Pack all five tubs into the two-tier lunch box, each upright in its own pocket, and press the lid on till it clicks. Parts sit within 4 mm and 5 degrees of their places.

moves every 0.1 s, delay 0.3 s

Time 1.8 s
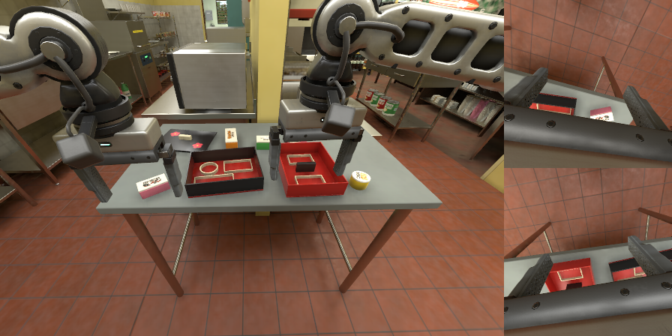C538 R525555316500600500400500490110e593512297 L453559307500600500401500490110e390517274

hold
R500503500 L500503500
R500509500e500509500 L500510500e500509500
R500516500e500517500 L500516500e500517500
R500518500e500519500 L500517500e500519500
R500513500e500514500 L500513500e500514500
R500506500e500507500 L500507500e501507500
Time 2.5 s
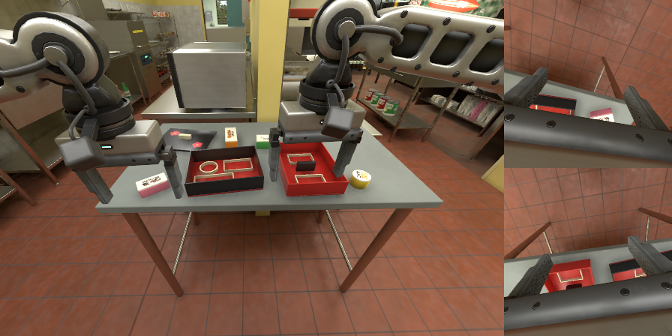C538 R525556316500600500400500490110e593511297 L453560307500600500401500490110e390516274

hold
hold
hold
R500501500
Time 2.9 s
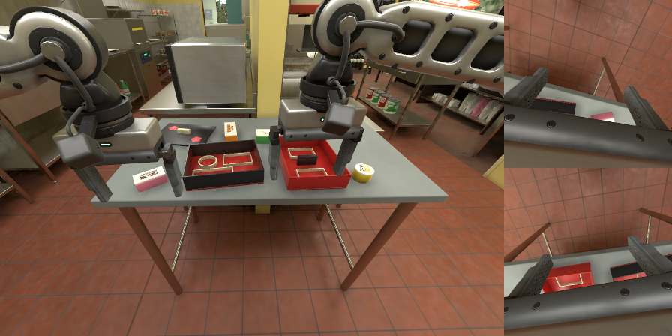C538 R524555316500600500400500490110e593512297 L453559307500600500401500490110e390517274

R501501501500501500468 L499500500
R505503504500504500500 L492498498500498500500
R511506509500508500500 L483497497500496500500
R521511517500514500500 L469494495500494500500
R529515523500519500500 L456492494500492500500
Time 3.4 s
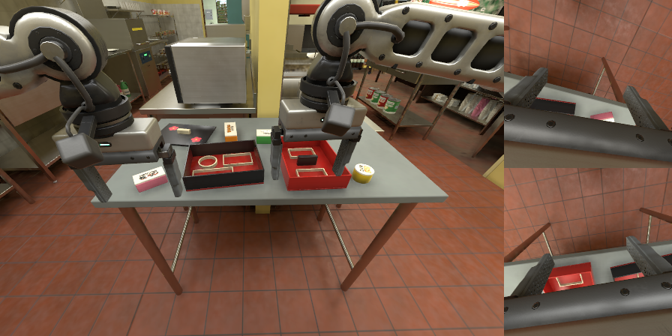C538 R525555317500600500400500491090e593512297 L452559307500600500401500489110e390517274

R534517527500523500500 L449490493500490500500
R536518530500525500500 L447490492500490500500
R537519530500526500500 L447490492500490500500
R537519530500526500500 L447490492499489501500
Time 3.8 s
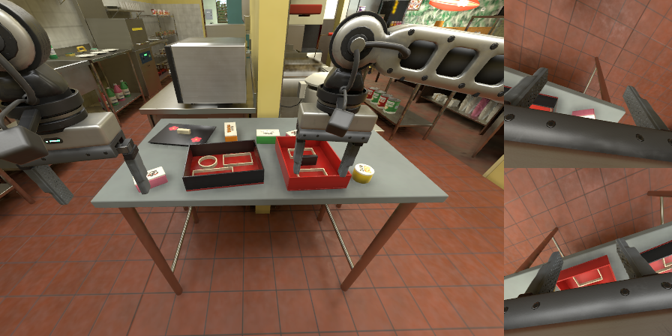C538 R535560325500600500401500515078e599516294 L437556305500600500402500479110e382519264

R537519530500526499500e508506494 L446489492499489501500
R537520530501525499500e505504496 L446490492500490500500
R537519530501525500500 L449491492500490500500
R537519530500526500500 L453491493500491501500
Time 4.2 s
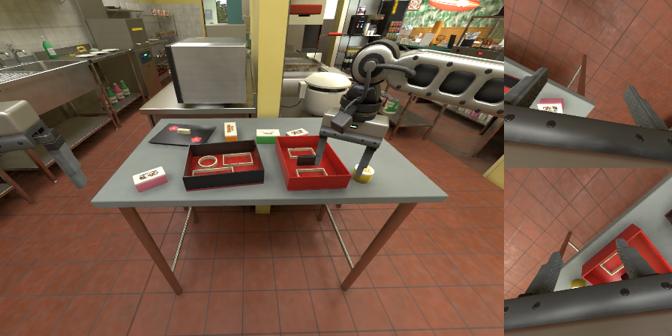C538 R552569338499600499415500552078e605521291 L413552301500600500407500463110e374522248

R537519530500526500500 L465493496500493501500e498498486
R537519530501525499500 L477496497500495501500e499495489
R537519531501525499500 L489498498
R535520530500525500500
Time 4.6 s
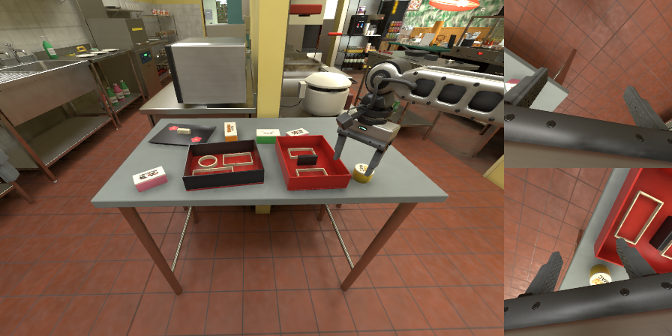C538 R568577351499600499442500581078e606523290 L391547298501600500413501451110e371525237

R533520528500523500500 L500500501
R530519525501521499500
R522514519501516499500
R513509512501509500500
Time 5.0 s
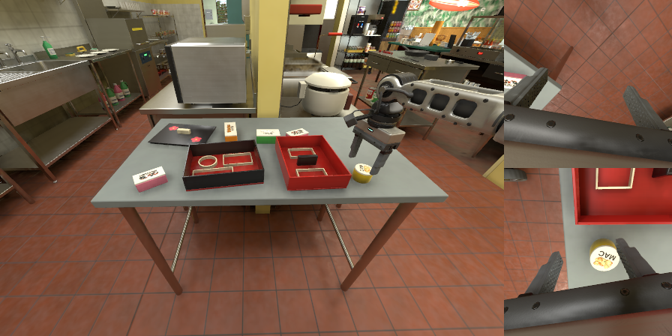C538 R584586364500600499477501597078e602527294 L387547297500600500415500448110e371523234

R505504506501504500500
hold
R499500501
hold
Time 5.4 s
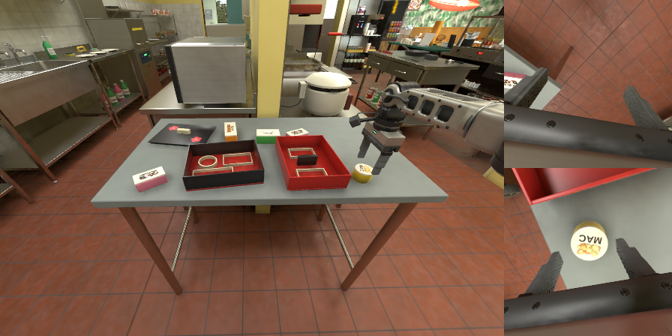C538 R593592371500600500497500600078e595531299 L387547297500600500415500448110e371523234

R499501500500500500496
R500505500
R500510500
R499518500
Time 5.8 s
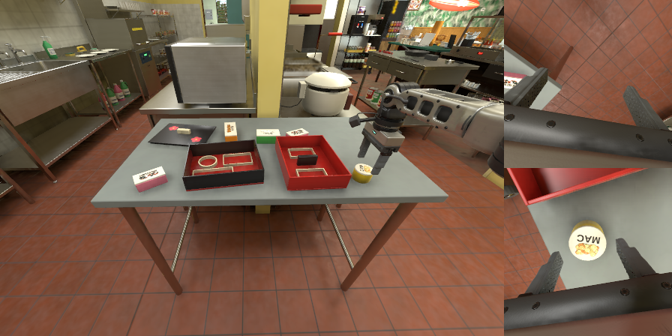C538 R593592372500600500498500600077e594531300 L387547297500600500415500448110e371523235

R499524499
R500520500
R501512500
R500505500
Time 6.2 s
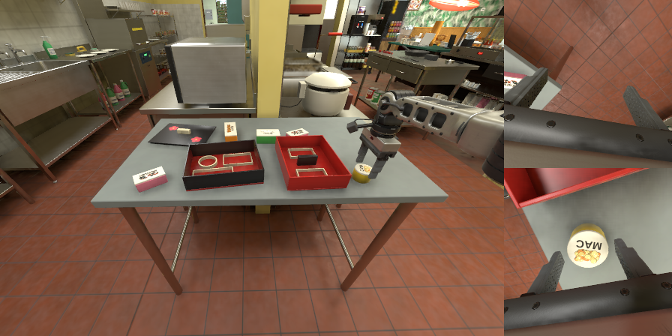C538 R593598372500600500498500600074e594534300 L387547297500600500415500448110e371523235

hold
R500500500
R500500500500500500480
hold
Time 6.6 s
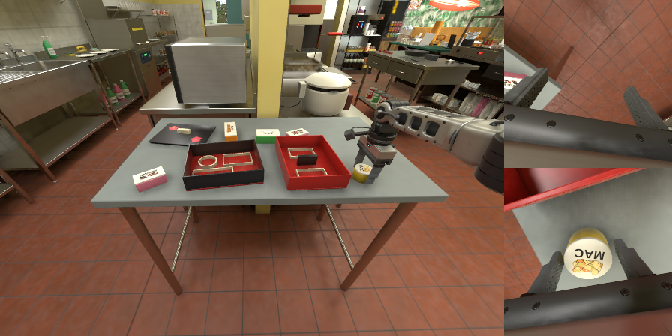C538 R593602372500600500498500600074e593537300 L387547297500600500415500448110e371523235

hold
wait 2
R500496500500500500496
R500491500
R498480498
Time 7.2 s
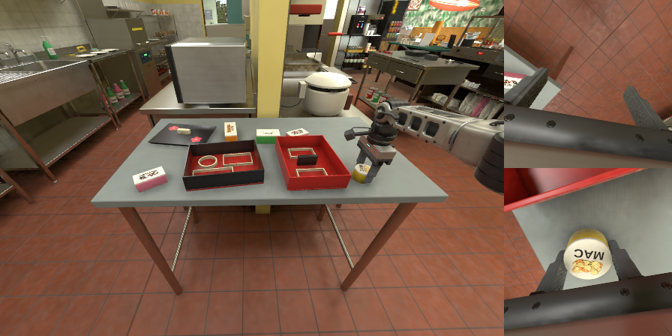C538 R593602372500600500498500600058e593537300 L387547297500600500415500448110e371523235

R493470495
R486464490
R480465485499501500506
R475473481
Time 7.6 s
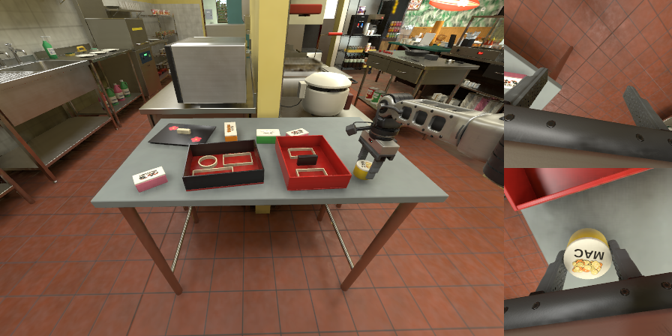C538 R592596371500600500498500600058e594534299 L387547297500600500415500448110e371523234

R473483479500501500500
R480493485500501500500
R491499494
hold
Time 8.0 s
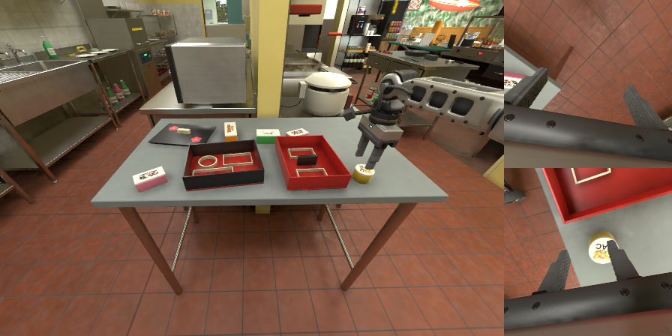C538 R583583364500600500499500600054e601527295 L387547297500600500415500448110e371523235

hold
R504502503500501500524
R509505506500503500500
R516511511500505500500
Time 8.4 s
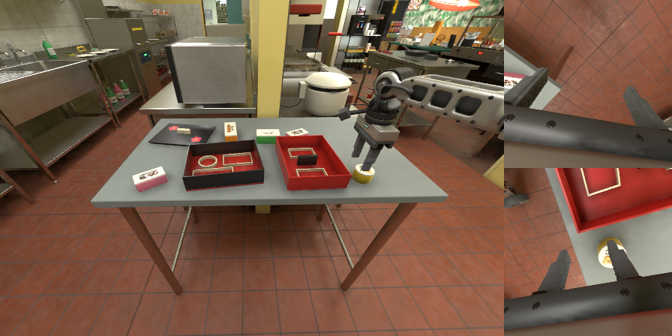C538 R579582361501600500500500600054e603526293 L387547297500600500415500448110e371523235

R521515516500507500500
R524516518500508500500
R523515517500508500500
R518511513500506500500
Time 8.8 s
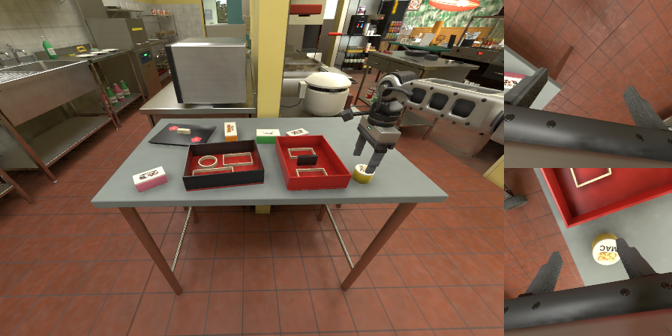C538 R584585365500600500505500600078e601528294 L387547297500600500415500448110e371523235

R511507509500503500500
R505503505501502500500
hold
R501500500500500500500
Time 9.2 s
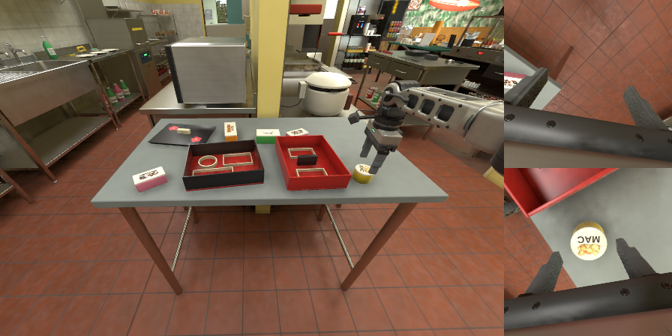C538 R593591371500600499516501599078e595531299 L387547297500600500415500448110e371523234

hold
hold
R499502498500500500496
R498506497
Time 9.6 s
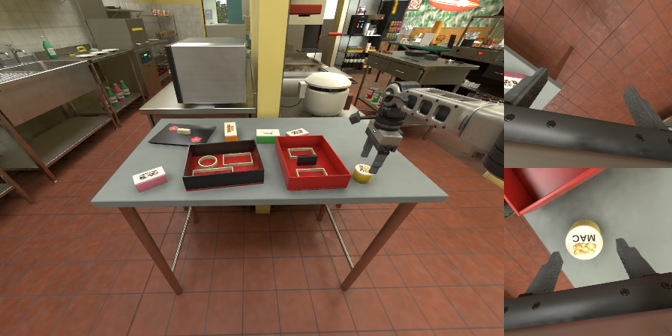C538 R594591372500600500517500599078e593532300 L387547297500600500415500448110e371523235

R498512496
R498517497
R499520498
R500519499
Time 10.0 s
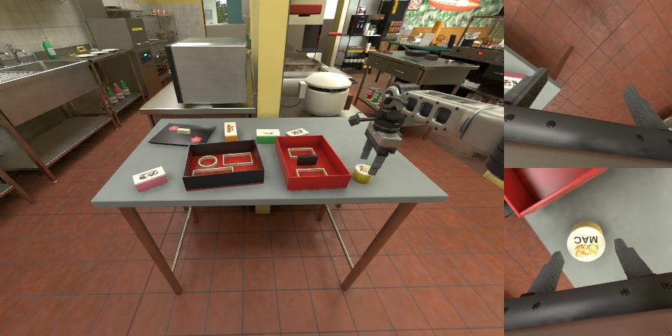C538 R593593371500600500517500599074e594532300 L387547297500600500415500448110e371523235

R500513500
R500507501
hold
R499500500
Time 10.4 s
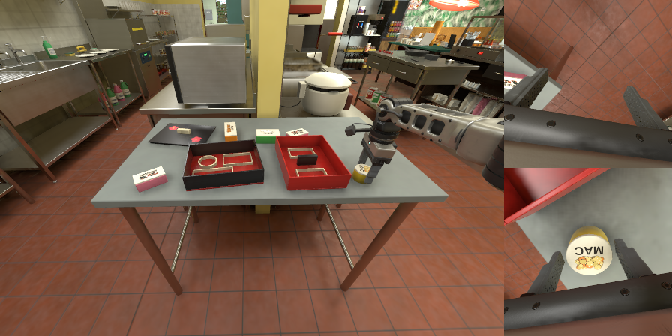C538 R593601370500600500517500599074e595536299 L387547297500600500415500448110e371523235

hold
R500500500500500500480
hold
R500500500
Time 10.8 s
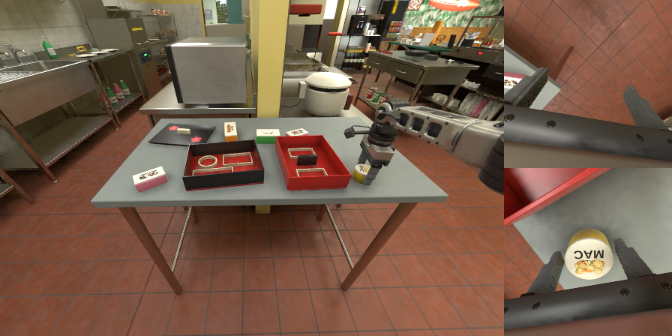C538 R593602371500600500517500599074e594537299 L387547297500600500415500448110e371523235

hold
R500498500
R500495500500500500496
R499486499
R496475497
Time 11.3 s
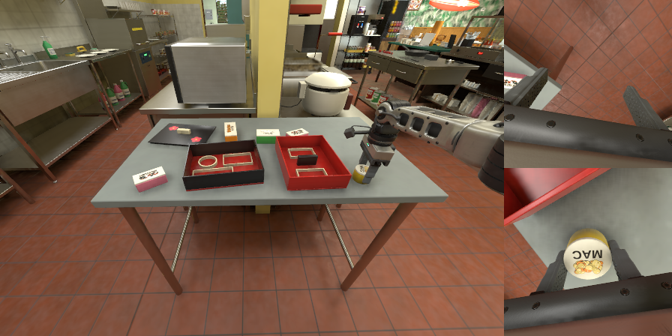C538 R593602371500600500517500599057e594537299 L387547297500600500415500448110e371523235

R491468493
R484464489
R478468485500501500500
R474476482500502500500
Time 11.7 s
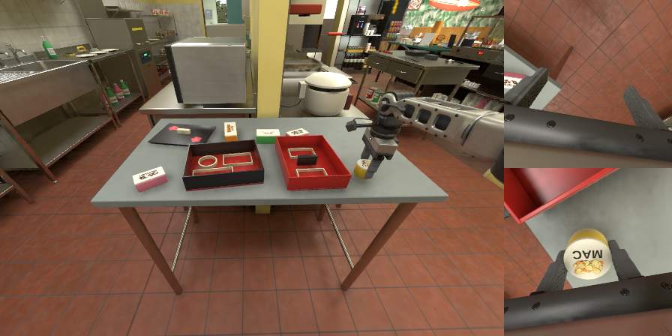C538 R591595370500600500517500599057e596534298 L387547297500600500415500448110e371523235

R476487482
R482495487
R489499492
R495500497
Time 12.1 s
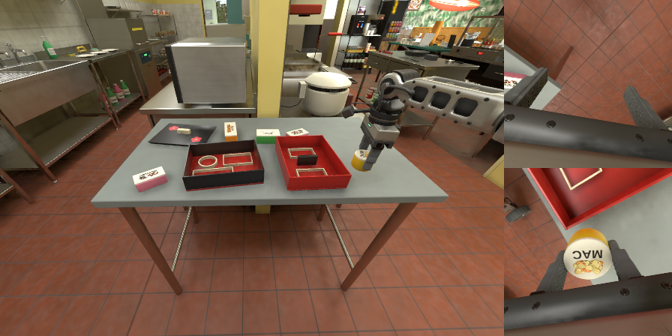C538 R582582363500600501518499598057e602528294 L387547297500600500415500448110e371523235

hold
hold
B503500502
B510500506
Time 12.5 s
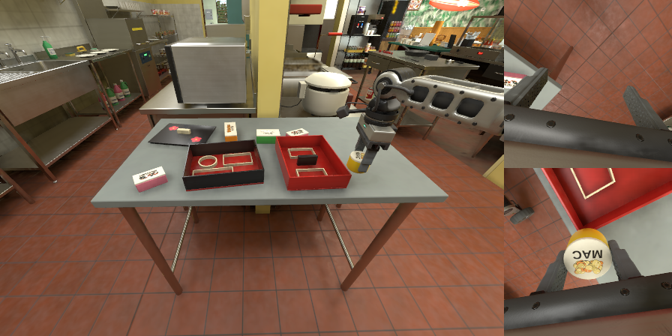C538 R578582360500600500518500598057e604527292 L387547297500600500415500448110e371523235

B521500513
B532501519
B542501525
R499501501 B550501530
R499500501 L499500500 B557502535
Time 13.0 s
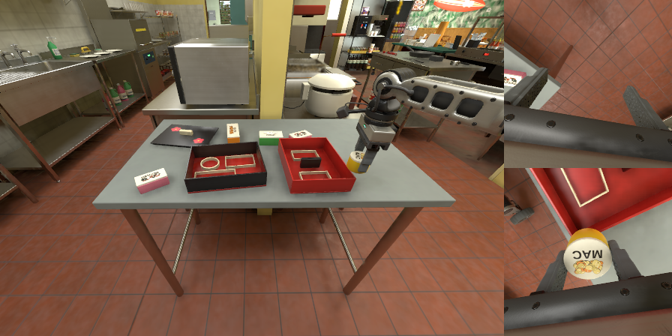C538 R578582360500600500518500598057e603527293 L387546297500600500415500448110e371523235

R499500501 B562502538
L499501500 B564502539
B565502540
B564503539
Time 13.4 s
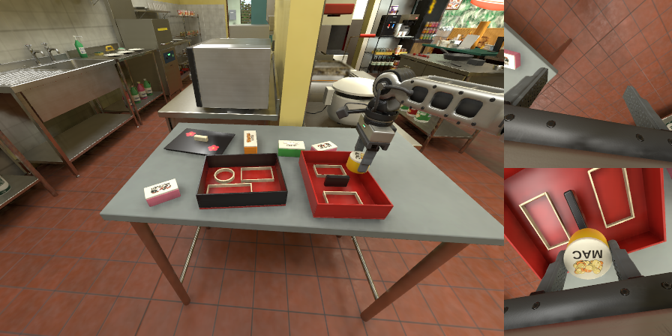C538 R577582360500600500518500598057e603527293 L387546297500600500415500448110e370523235

B561503537
B556502534
B549501531
B541501526
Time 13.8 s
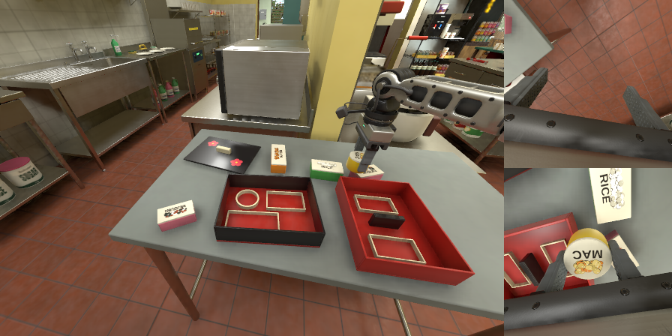C538 R577582360500600500518500598057e603527293 L387547297500600500415500448110e370523234

B532501520
B522500513
R501499498 L501499500 B511500507
hold
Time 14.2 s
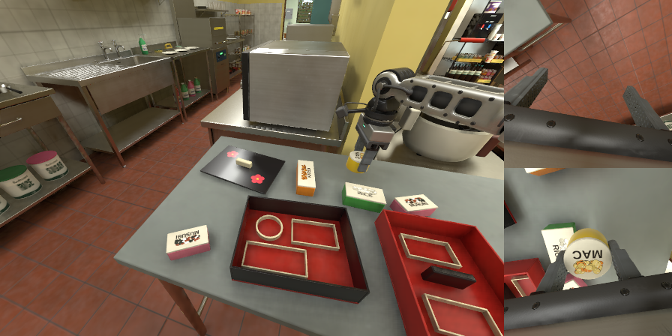C538 R577582360500600500518500598057e603527292 L387547297500600500415500448110e371523234

R501499499
hold
hold
hold
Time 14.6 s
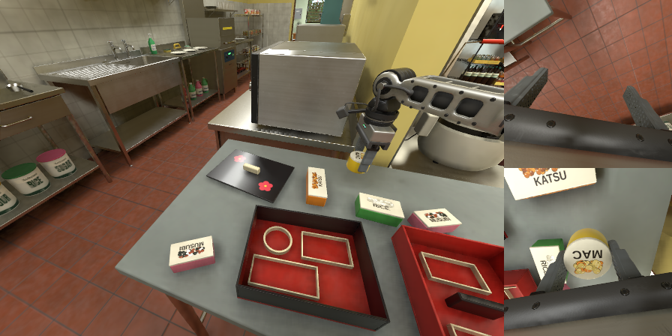C538 R577582360500600500518500598057e603527292 L387547297500600500415500448110e371523234

hold
R494499495
R486499489500501500500
R474499480
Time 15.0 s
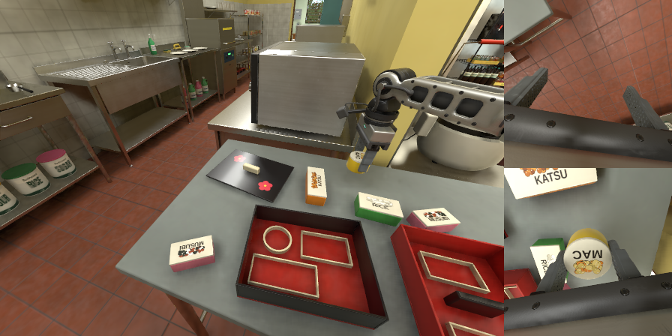C538 R578582360500600500518500598057e603527293 L387547297500600500415500448110e371523235

R465498473500502500500
R459498469
R457498467499502500500
R456498466499502501500
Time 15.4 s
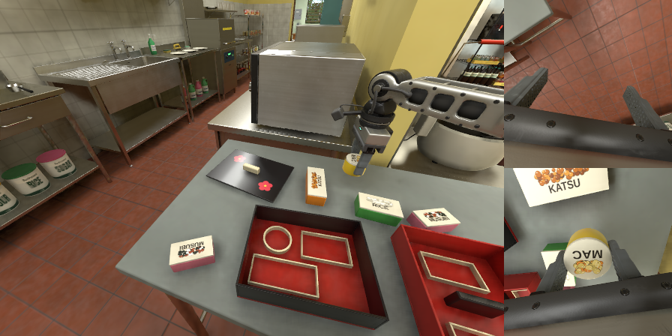C538 R571582355500600500519500598057e605527291 L387547297500600500415500448110e371523235

R456498467500502501500
R456499467500502500500e489495509
R457499466499502500500e486493511
R457500467499502500500
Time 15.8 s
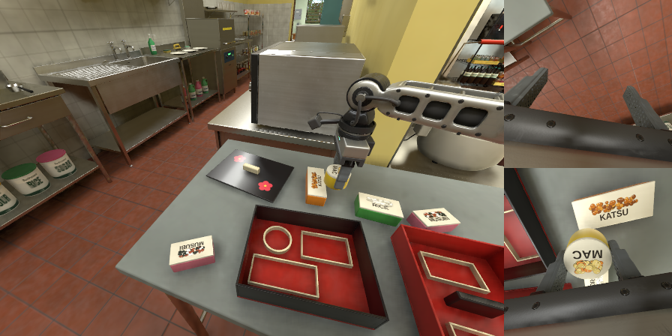C538 R553581341500600500522500597057e605527291 L387547297500600500415500448110e371523235

R457502467500502500500
R458505468500502501500
R462506471500502501500
R472506479
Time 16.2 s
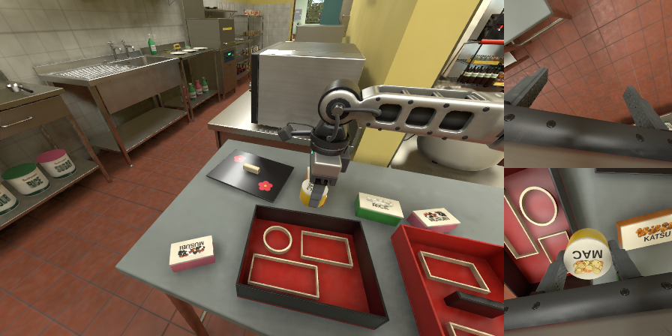C538 R534581326500600500525500597057e599525296 L387547297500600500415500448110e371523235

R482504487500501500500
R492502494
R498501498
R500500500
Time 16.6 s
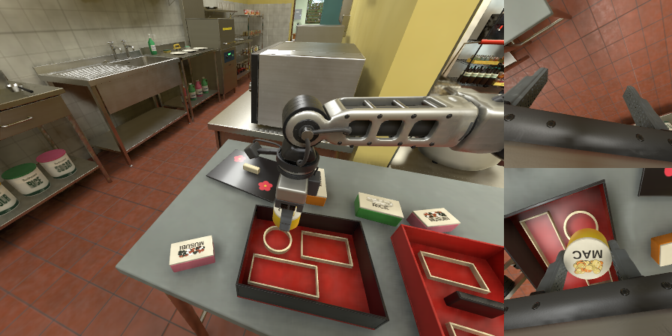C538 R518583314500600501527499596057e589525302 L387547297500600500415500448110e371523235

hold
R500500500
R500503501
R500509501
R500517501
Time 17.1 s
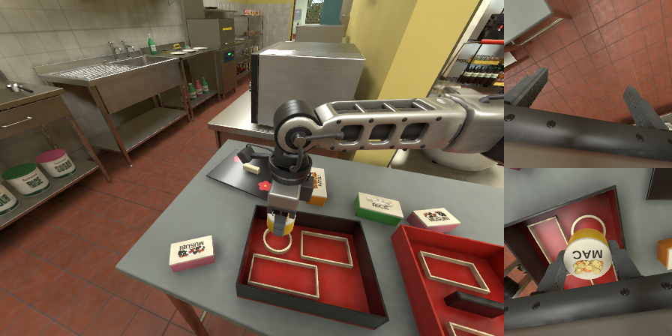C538 R515584312500600500528500596057e587525303 L387547297500600500415500448110e371523235

R500524501500500501500
R500526500
R500525500
R500519500
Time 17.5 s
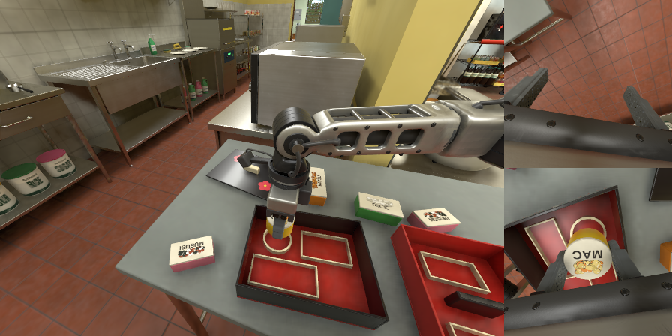C538 R515588313500600500528500596057e587527304 L387547297500600500415500448110e371523235

R500513500
R500508500
R500504500
R500502500
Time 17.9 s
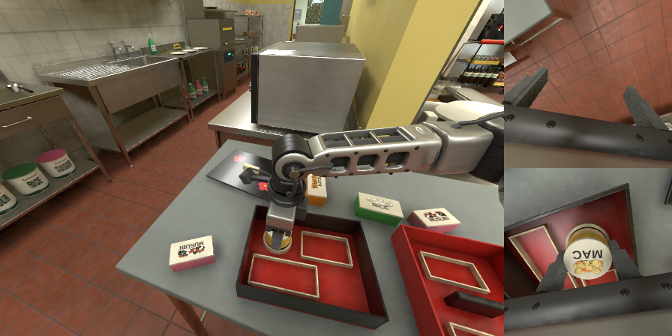C538 R515599313499600500528500596057e587533304 L387547297500600500415500448110e371523235

hold
hold
R500500500
hold
hold
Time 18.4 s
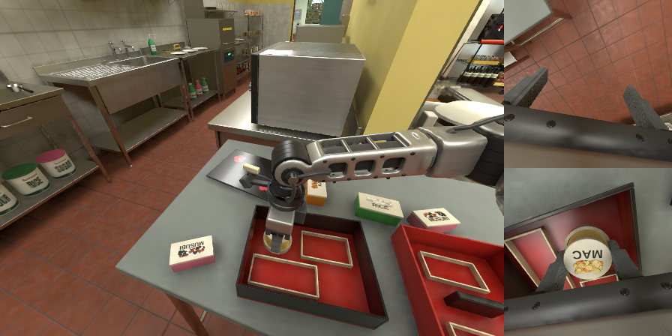C538 R515601313499600500528500596057e586534304 L387547297500600500415500448110e371523235

hold
R500500500500500500510
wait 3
R500499500
R500495500
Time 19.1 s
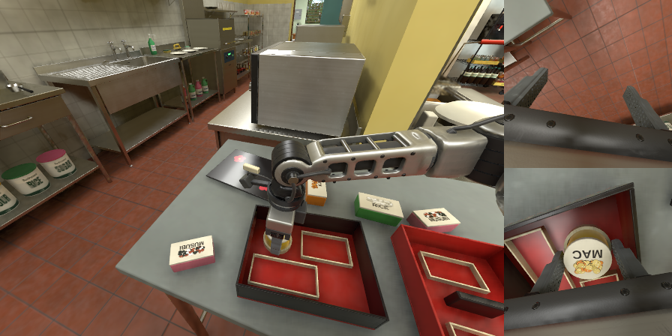C538 R515601313499600500528500596067e586534304 L387547297500600500415500448110e371523235

R500487499
R500475499
R503467501
R510465503
R521471506500501500511
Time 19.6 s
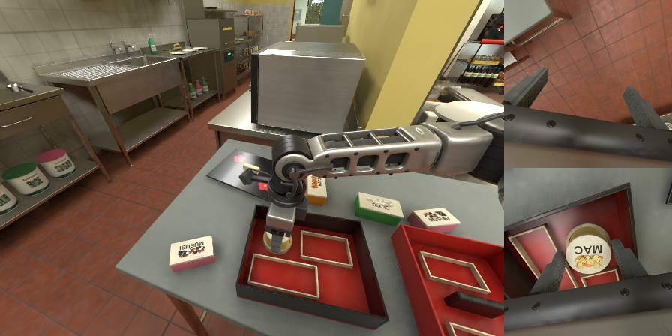C538 R515597313499600500528500596067e587533304 L387547297500600500415500448110e371523235

R533484510
R543495513499501500500
R548500515499502499500
R549502515500502499500
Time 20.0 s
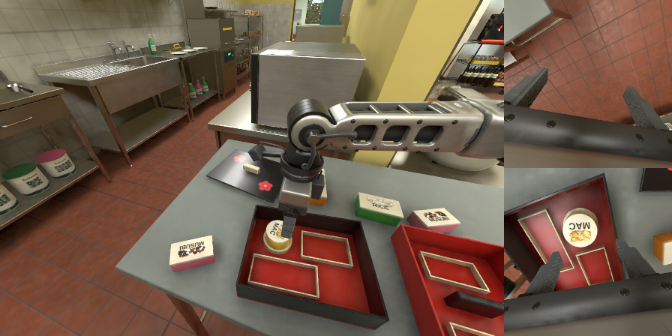C538 R522583315499600501529500596078e592527301 L387547297500600500415500448110e371523235

R549503515e528501473
R550503516500502500500e525500473
R550502516
R550503515500502499500
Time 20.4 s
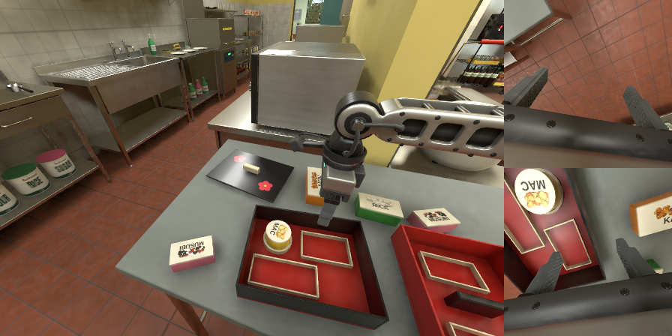C538 R543583321499600500531500595078e606528290 L387547297500600500415500448110e371523235

R549506515
R547509515500501500500
R544513513501502500500
R537514511
